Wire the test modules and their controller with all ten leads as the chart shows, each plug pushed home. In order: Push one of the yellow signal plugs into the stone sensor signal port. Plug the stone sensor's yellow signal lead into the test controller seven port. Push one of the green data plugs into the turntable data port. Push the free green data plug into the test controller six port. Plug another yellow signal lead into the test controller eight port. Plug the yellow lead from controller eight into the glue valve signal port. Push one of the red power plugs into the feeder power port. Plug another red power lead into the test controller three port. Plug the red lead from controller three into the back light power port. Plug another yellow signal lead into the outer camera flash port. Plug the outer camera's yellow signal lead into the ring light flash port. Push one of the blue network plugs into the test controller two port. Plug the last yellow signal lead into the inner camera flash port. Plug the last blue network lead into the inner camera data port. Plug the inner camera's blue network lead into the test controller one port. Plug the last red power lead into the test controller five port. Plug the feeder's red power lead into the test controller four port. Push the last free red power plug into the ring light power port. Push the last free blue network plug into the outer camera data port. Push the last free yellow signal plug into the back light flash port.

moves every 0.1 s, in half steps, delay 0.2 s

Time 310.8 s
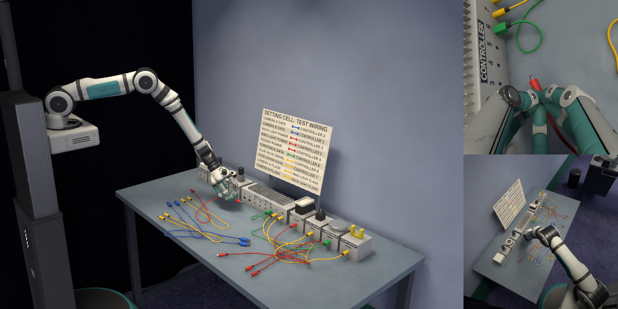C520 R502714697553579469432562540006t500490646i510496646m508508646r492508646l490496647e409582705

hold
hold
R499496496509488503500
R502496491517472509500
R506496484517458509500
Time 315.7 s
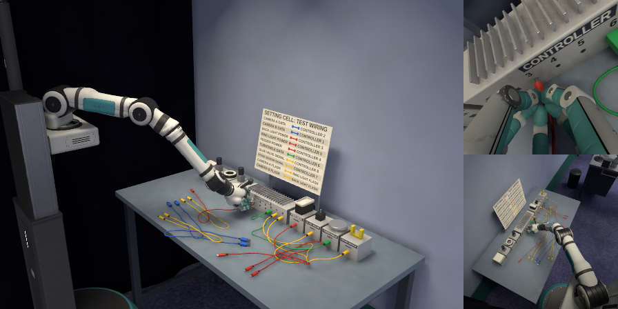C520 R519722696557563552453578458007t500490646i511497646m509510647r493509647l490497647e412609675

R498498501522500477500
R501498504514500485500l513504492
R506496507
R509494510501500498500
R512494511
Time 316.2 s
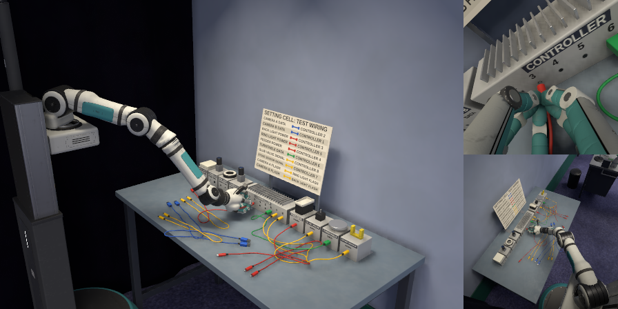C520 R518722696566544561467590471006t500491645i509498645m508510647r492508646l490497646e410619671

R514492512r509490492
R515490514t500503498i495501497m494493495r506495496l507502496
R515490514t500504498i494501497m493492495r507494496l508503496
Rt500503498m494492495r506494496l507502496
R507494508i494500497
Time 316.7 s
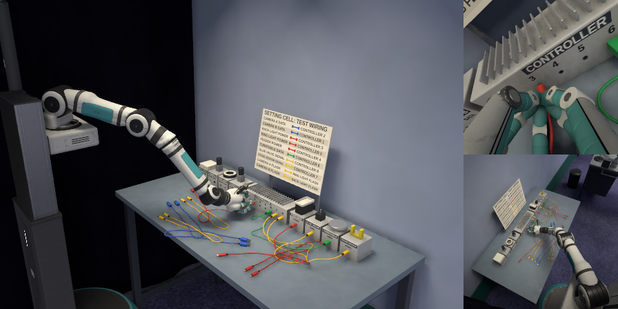C520 R519722696566544561467590471007t500491646i509499645m508512647r492509646l490497646e410620671

R501496504
R498498501t500504498
R496498499
R496496499i493501496m493491494r506493495l508503495
Rt500506497i492501495m492490493r507492494l510503494
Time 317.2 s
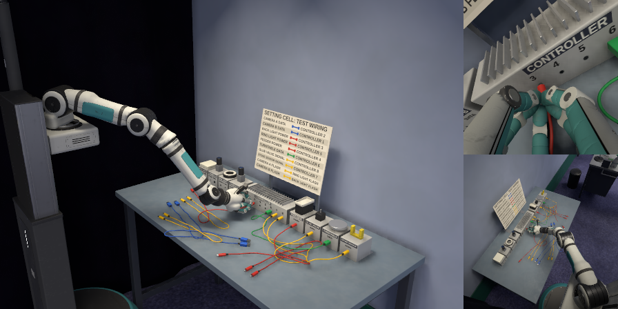C520 R519722696566544561468590471007t500490646i509498645m509511647r493508646l490497646e410619671

Ri491502495m492489493r508491494l511504494
Rt500507496i490502494m491488492r508490493l512504493
Rt500508495i489502493m490488491r509490492l513504492
Ri488503493m490488491r509490492
Ri489503493l513505492
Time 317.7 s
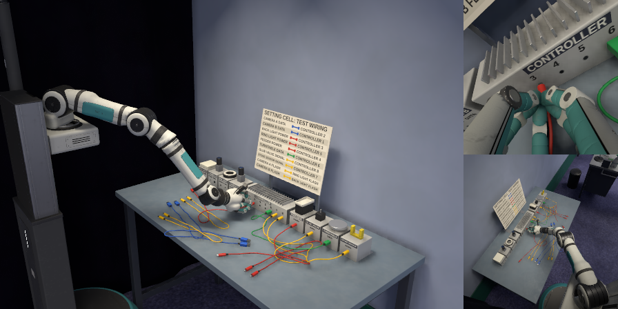C520 R519722696567543561468590471006t500491646i509498645m509510647r493507646l490496646e410619671

R496496499
hold
Rr509490492
hold
hold
R499498502
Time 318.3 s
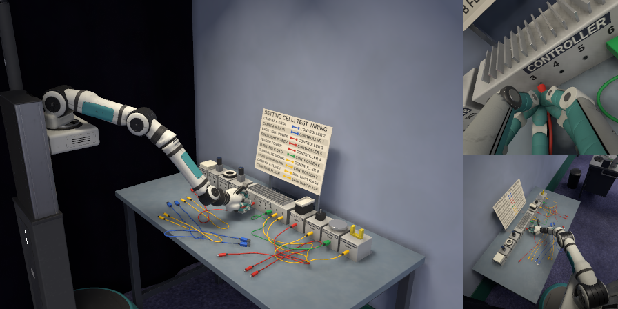C520 R519722696567543561468590471005t500491645i509498645m509510647r493507646l490497646e410619671

R501500504
R504498505
R507496508
R509494510
R514492512t500503498i495500497m494493495r505495496l507503496
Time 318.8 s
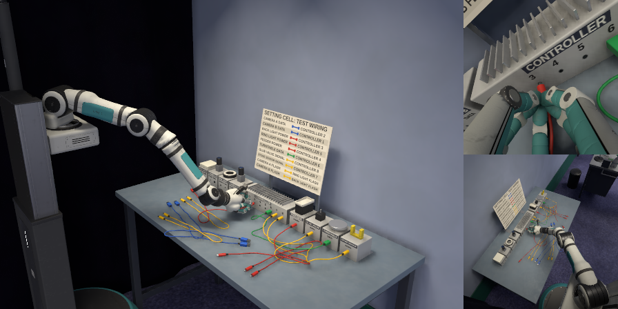C520 R519722696566543561468590471005t500491645i509498645m509510647r493507646l491497646e410620671

R517492514
R518492518t500504498
R518492518
R517490516
R510492512t500502499i497500499m496494497r503496498l504501498
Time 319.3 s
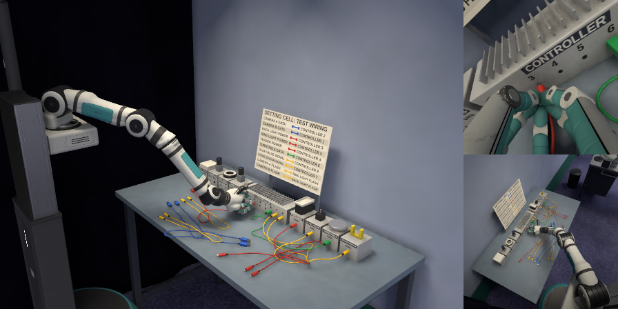C520 R519722696566544560467590471007t500491646i509498645m508512647r493509646l490497646e409620671

R504494505
R499496502t500501499i498500499r504495498
R496496501
hold
hold
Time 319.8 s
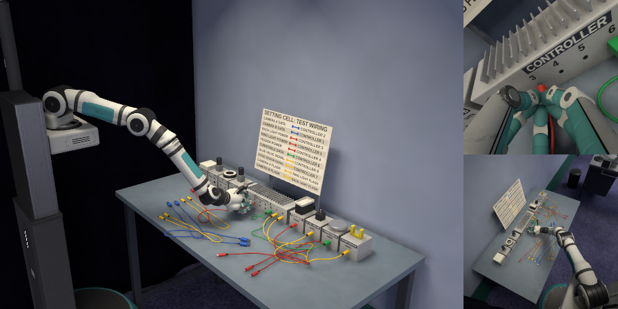C520 R519722696566544561467590471007t500490646i510498646m509512647r494509646l490497647e410619671

R496496499492500507500l504502498
R493494496482500518500
R488494493480500523500
R487494491478500523500l504503497
R487494491478500523500
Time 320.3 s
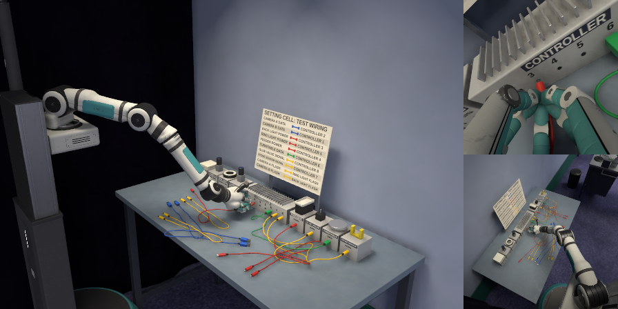C520 R518722695562554557460584464006t500489646i510497646m508510647r495508646l490496647e411614672

R489494493480500523500
R493496496488500514500
Rl504502498
R496498499498500501500
Rr503497498
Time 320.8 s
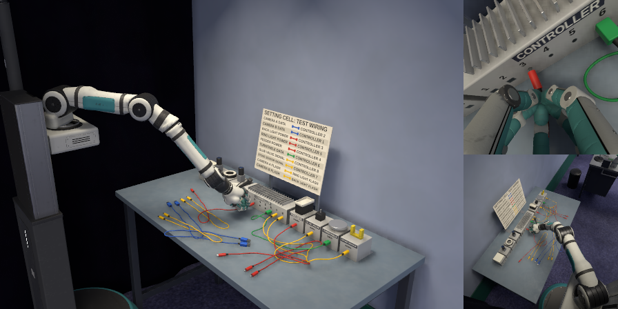C520 R515722693552571547447570452006t500489646i510497646m508510647r495508646l489497647e412605674

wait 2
R496496499
Rt500502499r502497498l503502498
R496496499t500498499i501500499m499499498r500500499l499501498
R496496499t500491500i508498500m503504499r495506500l492499499
Rt500487501i512496501m505508500r493510501l488497500
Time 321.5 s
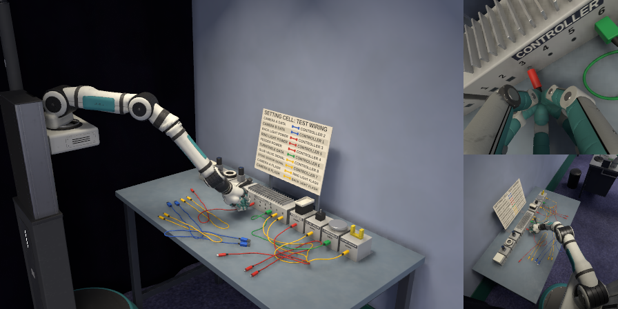C520 R515722693552571547447570452006t500489646i510497646m508510647r495508646l489497647e412604674

Rm505508500r493510501l489497501
Rl493498501
hold
Rl500499500
Rr499501500
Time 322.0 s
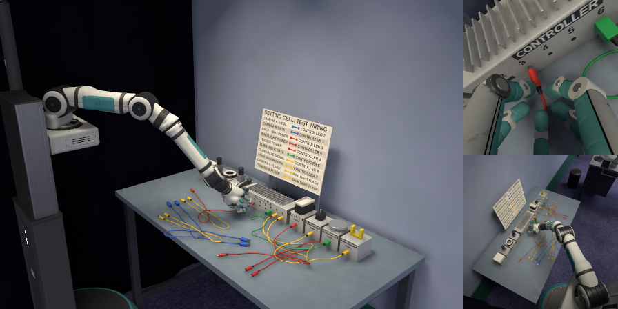C520 R515722693552571547447570452028t500476647i521494646m513518646r488517646l477494646e412604674

R498490501
R496484499t500501500i500499500r499501500
R491474497
R487472491502500499500
R488478493510502491500
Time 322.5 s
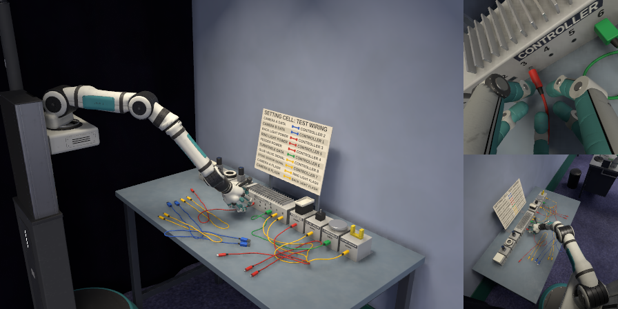C520 R515720693552571547447570452031t500476647i522493647m514519646r487519646l477493647e412602674

R493488498518504482500
R498496501522506475500
R501500504523506472500
R501504504520506475500
R503502503514504483500
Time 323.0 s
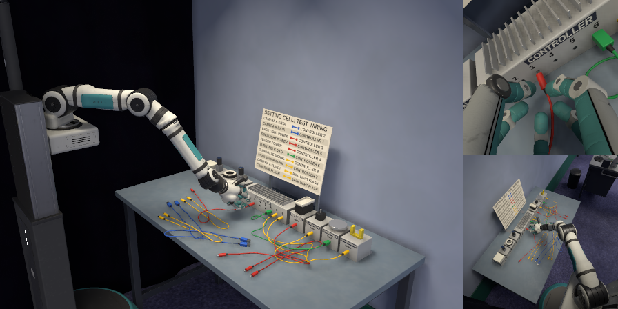C520 R514716692561560552455580461031t500477647i522493647m514519646r487519646l477493647e412600671

R501500504508502491500
hold
hold
hold
R507514508
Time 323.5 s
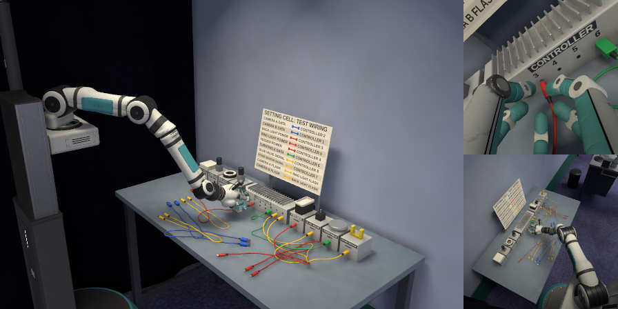C520 R515717693569546556464589471031t500477647i522493647m514519646r487519646l477493647e411606670

R515532514
R513536515
R506524507499500498500
R502514501
R500508500
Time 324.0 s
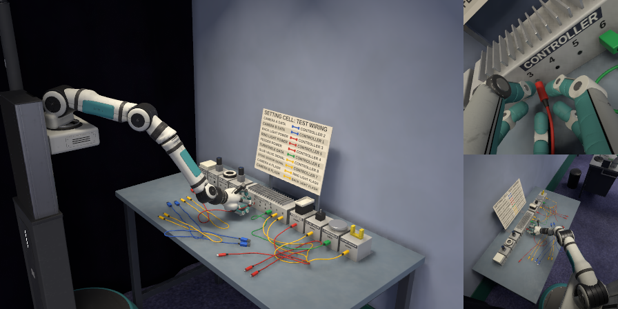C520 R518723695569546556464589471031t500477647i522493647m514519646r487519646l477493647e411614672

hold
hold
Rt500502500i499501500m499499500r500499500l502500500
Rt500505500i495502500m497496500r502497500l505501500
Rt500508500i492503500m495494501r504494501l508502500
Rt500510500i490503500m494492500r506492500l510503500
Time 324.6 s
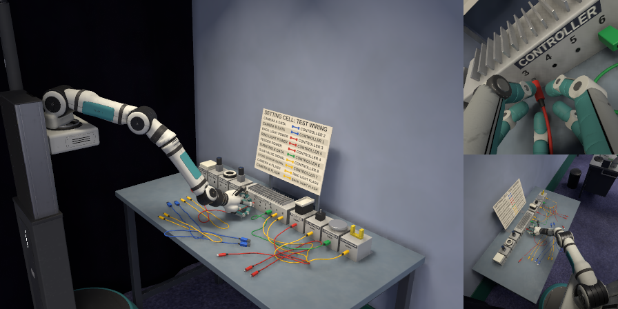C520 R518725695569546556465589471029t500478647i522493647m514518646r487518646l478493647e410618672

Rt500505500i495502500m497496500r506492500l505502500
Rt500505500i494502500m497495500r503496500l506502500
Rt500502499i497501499m498498499r501498499l503501499
Rt500506497i492502496m495493496r504495496l507503496
Rt500509495i488504493m492489493r508490493l512504493
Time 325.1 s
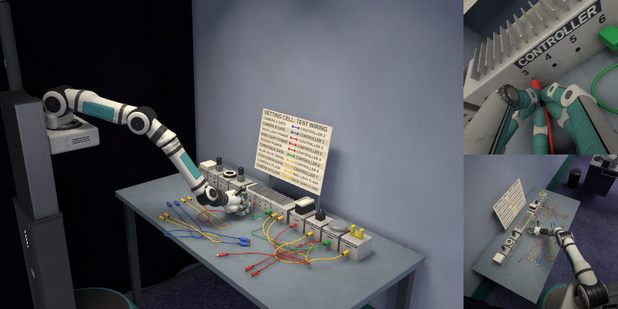C520 R518725695569545556465589471010t500488647i512496647m508511647r492510647l487496647e410618672

R498496499t500510494i486504491m491487491r509488491l514504491
Rt500509495r508489492l513504492
R501496502t500507497i491502495m493491494r507492494l510503494
R504496505t500504498i493502496m495494495r506494495l507502496
R507496508t500505498m494493495r507493495
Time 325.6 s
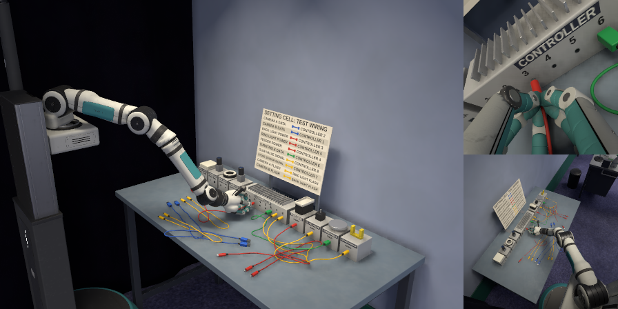C520 R518724695569545556465589471003t500492645i508498645m506508646r493508645l492498645e410618672

R508496512t500506497i491502494m493491493r507492494l509502495
R508496514t500506497i489502494m492489493r508490493l511502494
R511496516i489502493m492489492
R513496517r508489492
R516496518t500506497
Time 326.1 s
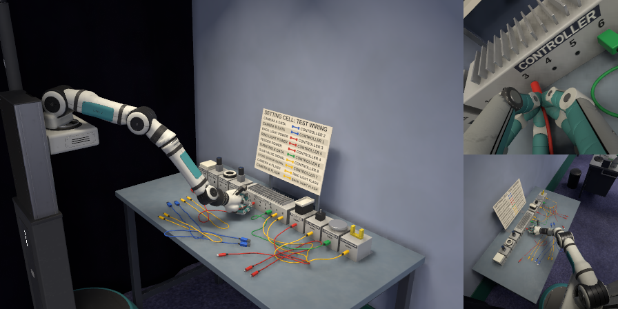C520 R519724695569545556465589471004t500493644i508499645m506509646r493509646l491499645e410618672

R516496520
R513496517
R514496519
R513496517
R507498510i489500494r508488492
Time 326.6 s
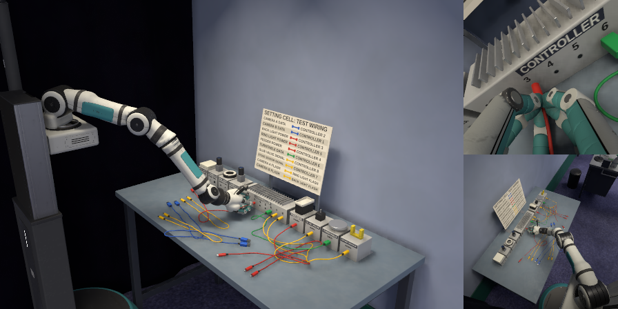C520 R520724696569546556464589472003t500495644i508501644m506510646r493510646l491500645e410619673

R500500506
R497502503
R494502502
R494502502
hold
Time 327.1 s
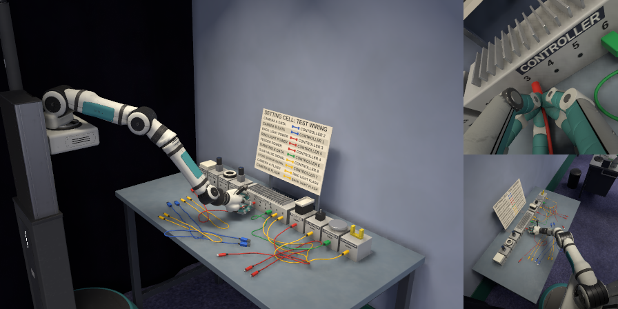C520 R520724696569545556465589471003t500494644i508500644m506510646r493509646l491499645e410618673

hold
Rm492488492l511502493
R496500501
Rt500501498i494499496m496493495r505494495l505500496
Rt500491501i505496500m503503499r499503499l495497500
Rt500485501i513494501m507509500r494510500l487495501
Rt500484502i514494502m508511501r493511501l486495502
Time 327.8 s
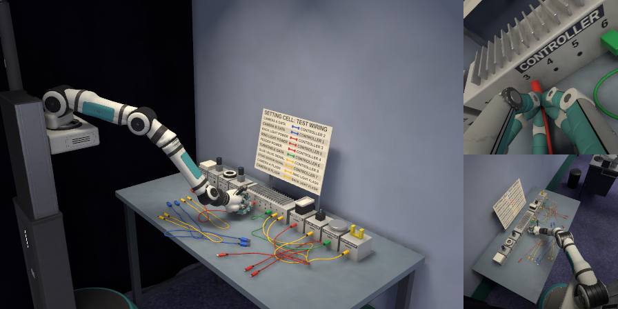C520 R519724696569545556465589472003t500493645i509500645m506509646r493509646l491498645e410619673

Rl490497502
Rt500497501m503504501
Rr499501500
hold
R496492499
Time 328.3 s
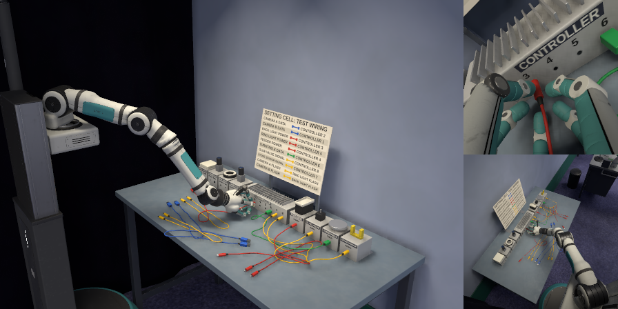C520 R519724696569545556465589471031t500476647i522493646m514519646r486519646l478493646e410619673

R493486498
R492478494
R489472493
R480466487
R475466485i499500500
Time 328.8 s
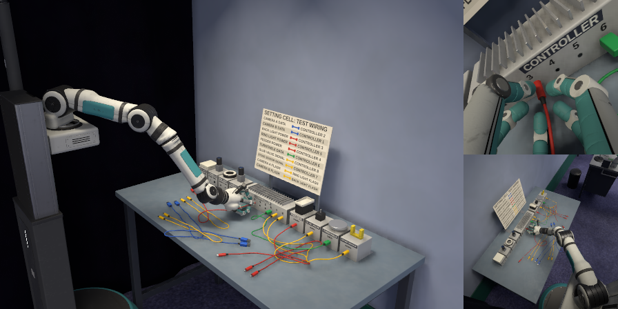C520 R518721695569545556465589471031t500476647i523492646m514519647r486519646l478493646e411615672

R482478489
R493492496
hold
hold
R484482503499490502500t500502499i499501500m499499500r501500500l502500500
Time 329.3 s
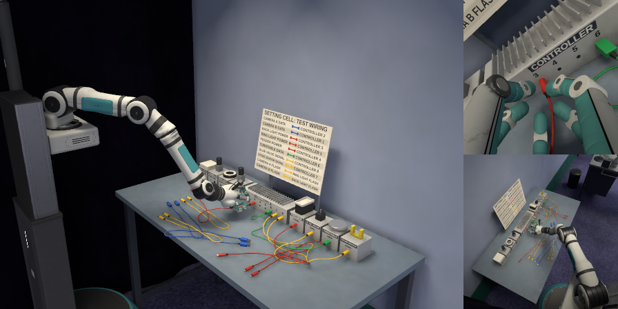C520 R515717692569545556465589471031t500476647i522492646m514519647r486519646l477493646e411607670

R468466505495478506500t500505499i496502500m497496500r503497500l505501500
R447458518490464509500t500505500
R424464533486454510500r502497500
R415472544486448510500t500502499i495501498m497496498r502496498l505502498
R413480551486448510500t500501500i499500500m499499500r500499500l501500500
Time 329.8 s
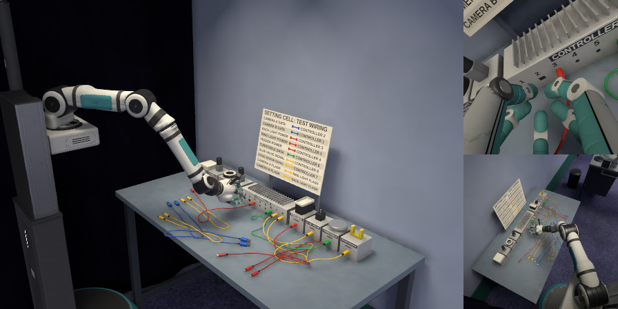C520 R506711696556551565467586460023t500481646i519494647m512516647r488517646l481494647e411599668

R414486553484450509500t500499500
R414490555483450507500t500499501r500501501
R415496557485450505500
R413500559485450505500l499500500
R416502561484450503500
